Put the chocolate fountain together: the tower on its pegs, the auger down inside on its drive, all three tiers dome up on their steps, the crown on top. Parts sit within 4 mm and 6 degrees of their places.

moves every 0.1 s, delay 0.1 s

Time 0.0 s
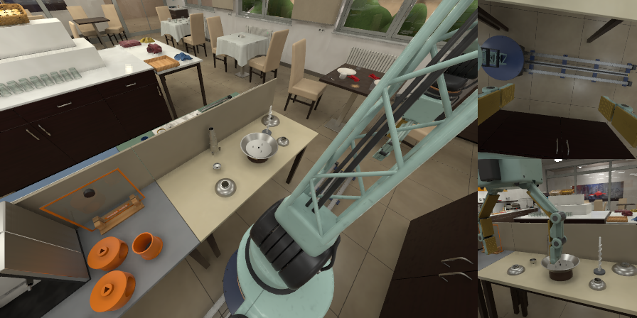C549 R657621375500600500572500569176e590454323

hold
R494501504
R484503510
R471506518
R461509524
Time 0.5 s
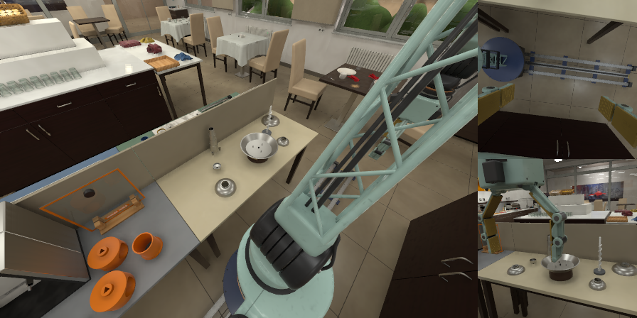C549 R653622377500600500572500569176e588454324

R455509528
R453509529
R453509529
R454509530
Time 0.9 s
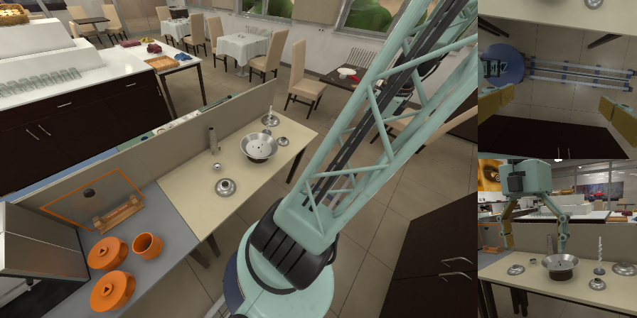C549 R634626389501600499572500569176e581453330

R454509530
R454509529
R453509529
R453509530
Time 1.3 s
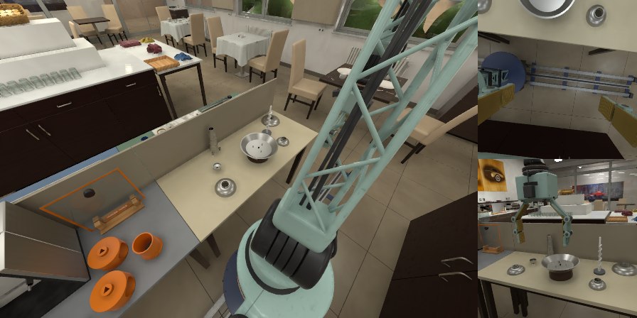C549 R616629400502600499572499569176e572454338

R454509530
R454509529
R454510529
R453510529
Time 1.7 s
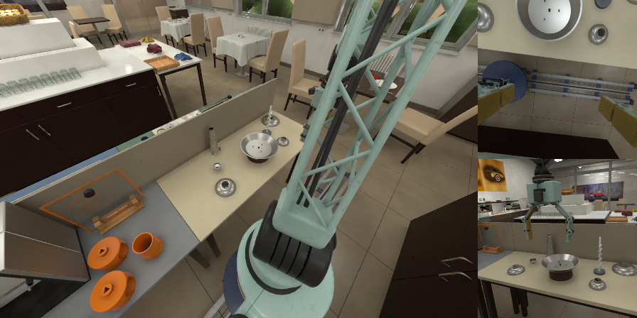C549 R594633414502600499572500569176e564456347

R453511529
R453511528
R454511526
R455512524
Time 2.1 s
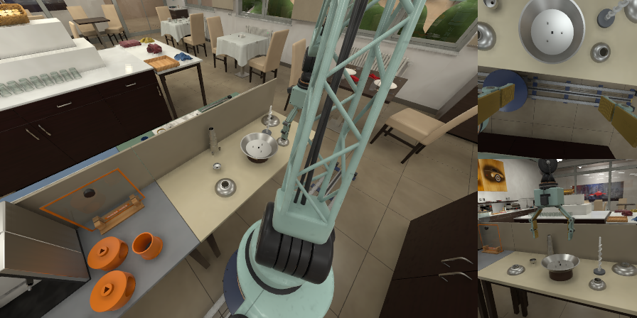C549 R574638425502600499572499569176e555459357

R464510518
R475507512
R488504506
R496501502
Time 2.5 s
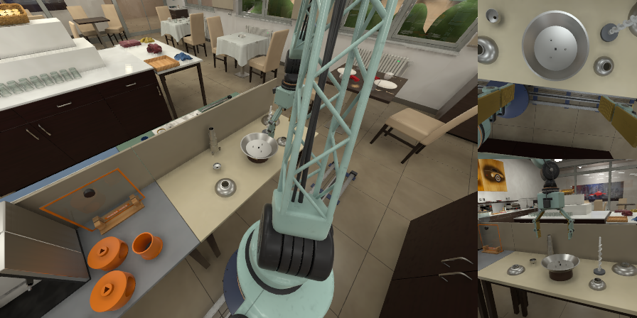C549 R561642432502600499572499569176e547462364

hold
hold
R500500500
hold
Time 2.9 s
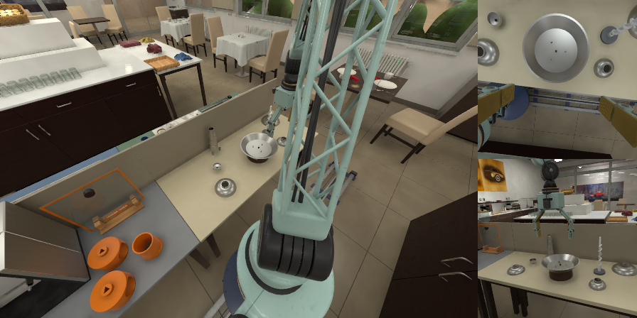C549 R560642432500600500572500569176e547462364

hold
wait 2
R486501504
R471503508501500501500
R456504511502500501500
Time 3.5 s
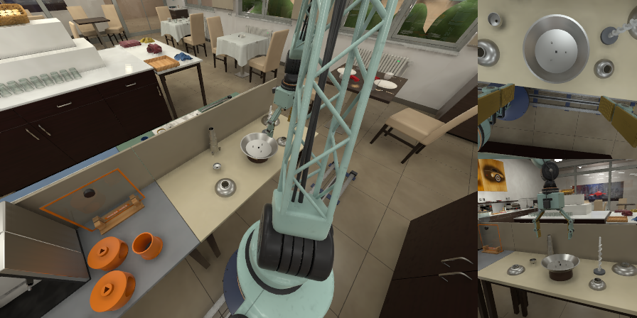C549 R558642433500600500572500569176e546462364

R449504512502500502500
R444504514503500503500
R443506515503500504500
R444505514503499504500
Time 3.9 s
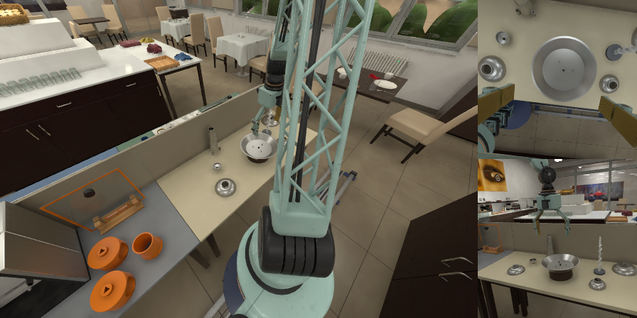C549 R537644438499600503572499569176e536463367

R443506514503499504500
R444506514503500504500
R444506515503500504500
R444507515503500505500
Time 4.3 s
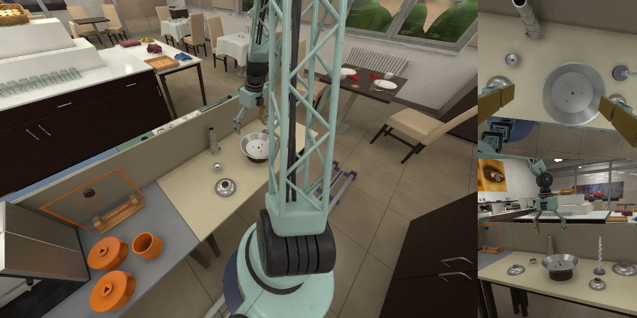C549 R514646444496600506572499569176e523466370

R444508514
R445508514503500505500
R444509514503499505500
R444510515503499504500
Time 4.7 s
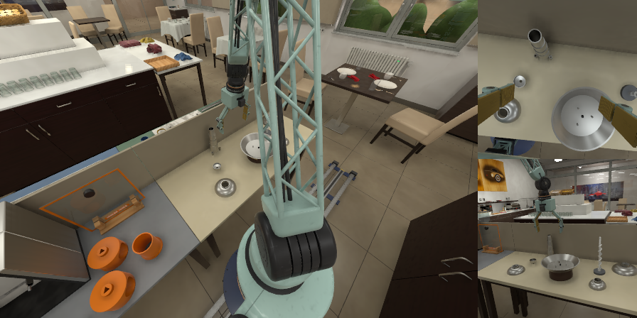C549 R490650449493599508573499569176e511470374

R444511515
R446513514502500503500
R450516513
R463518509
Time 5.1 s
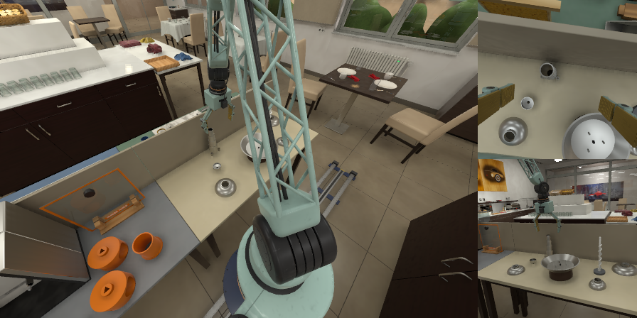C549 R467654455491599510572499569176e497476379

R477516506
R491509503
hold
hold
